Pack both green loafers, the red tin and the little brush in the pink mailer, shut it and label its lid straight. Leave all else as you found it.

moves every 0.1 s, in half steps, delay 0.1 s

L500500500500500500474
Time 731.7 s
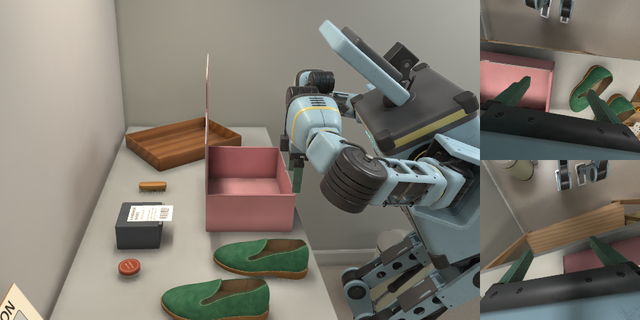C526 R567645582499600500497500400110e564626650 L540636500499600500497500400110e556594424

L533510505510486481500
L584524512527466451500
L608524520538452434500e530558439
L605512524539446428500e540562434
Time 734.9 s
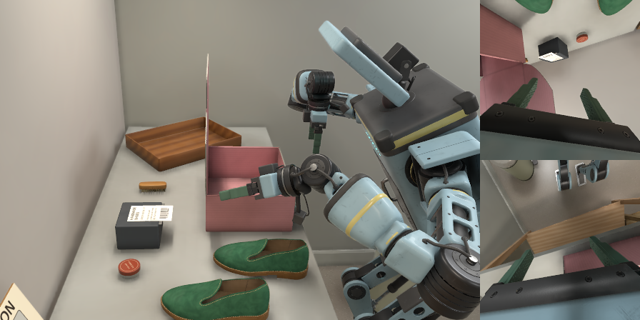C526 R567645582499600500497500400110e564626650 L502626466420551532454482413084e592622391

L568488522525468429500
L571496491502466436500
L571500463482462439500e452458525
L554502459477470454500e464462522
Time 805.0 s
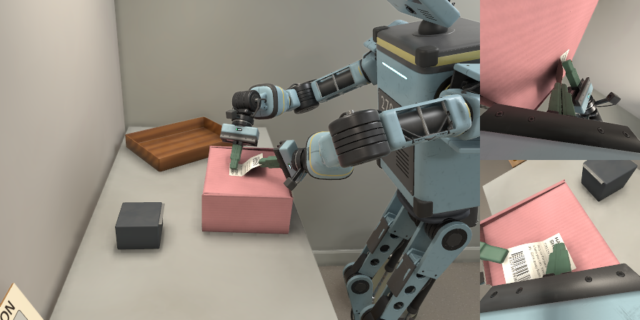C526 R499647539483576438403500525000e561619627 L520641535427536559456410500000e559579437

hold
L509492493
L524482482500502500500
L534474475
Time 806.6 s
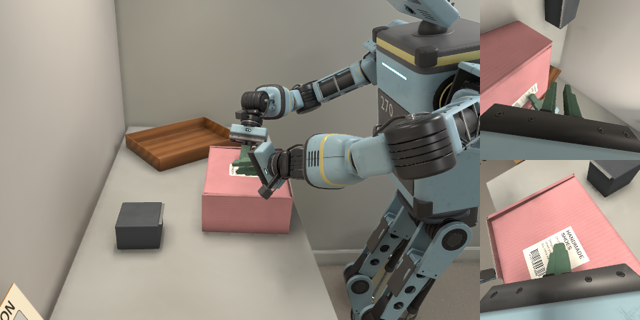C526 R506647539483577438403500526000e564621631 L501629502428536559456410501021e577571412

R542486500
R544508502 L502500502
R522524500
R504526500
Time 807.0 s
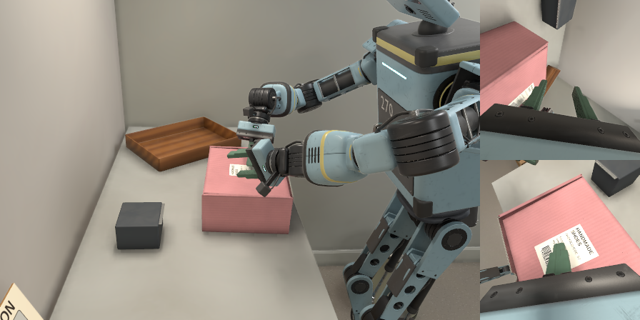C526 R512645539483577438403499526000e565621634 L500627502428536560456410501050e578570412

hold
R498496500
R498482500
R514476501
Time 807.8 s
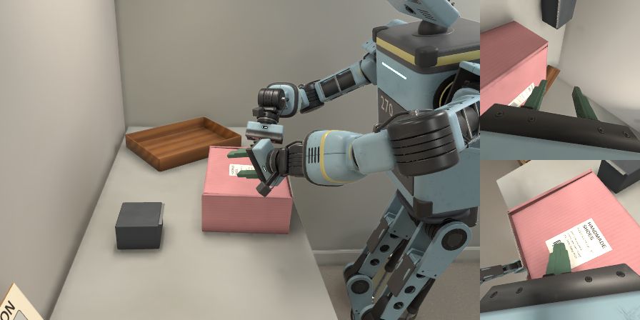C526 R519645539483577438403499526000e568622636 L500627502428536560456410501050e578570412

R498512500
R498490500
R498466500500500500540
R489444515500500500540
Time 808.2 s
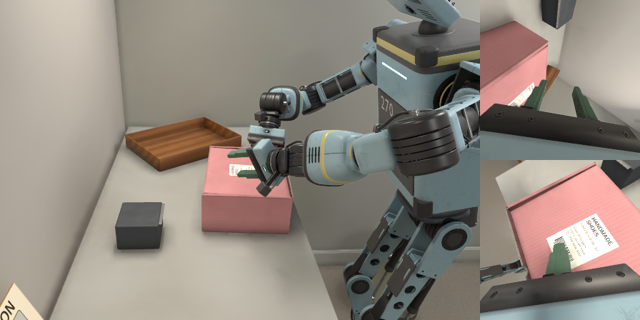C526 R520648539484577438403500526000e569623636 L500627502428536559456410501050e578570412

R478440540500500500540
R469440553500500500540
R467440557500500500540
R467440557500500500527
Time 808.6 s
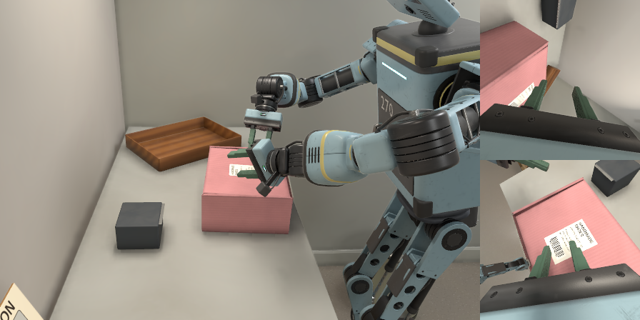C526 R516635546483577438403500526043e567617640 L500627502428536559456410501050e578570412

R467440557
R476454542
R490480519
hold
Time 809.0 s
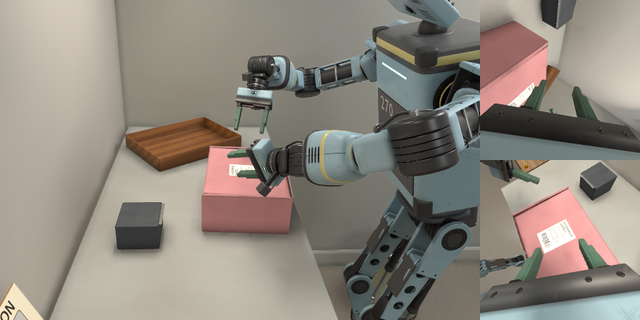C526 R509623558483577438403499526070e566609646 L500627502428536559456410501050e578570412

R500500498
hold
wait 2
L500500502
hold
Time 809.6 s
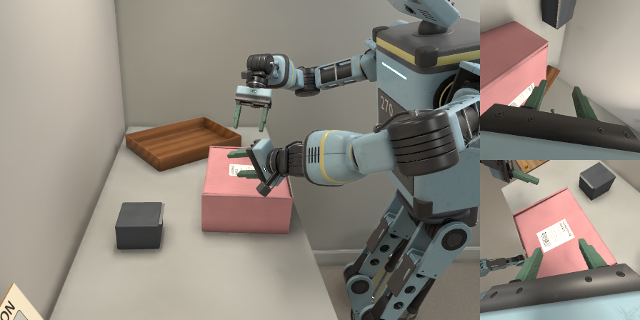C526 R509622558483577438403499526070e566609646 L500627502428536559456410501050e578570412

hold
hold
hold
hold
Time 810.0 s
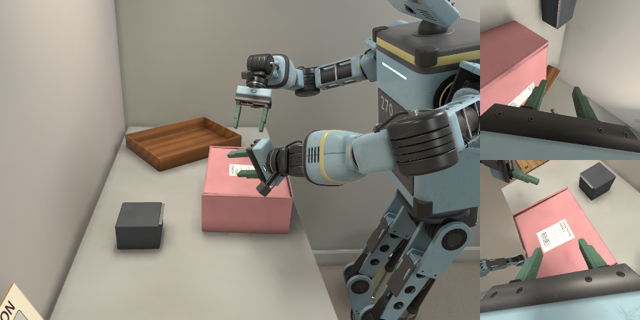C526 R509622558483577438403499526070e566609646 L500627502428536559456410501050e578570412

hold
hold
hold
hold
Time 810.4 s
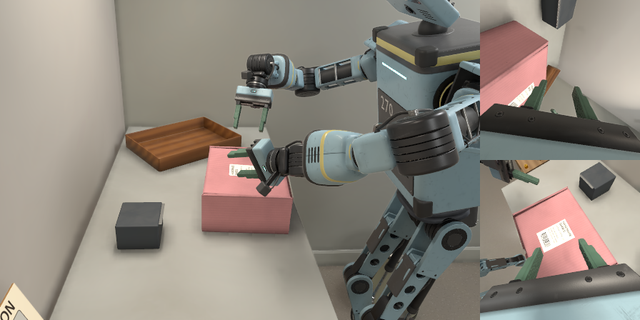C526 R509622558483577438403499526070e566609646 L500627502428536559456410501050e578570412

done
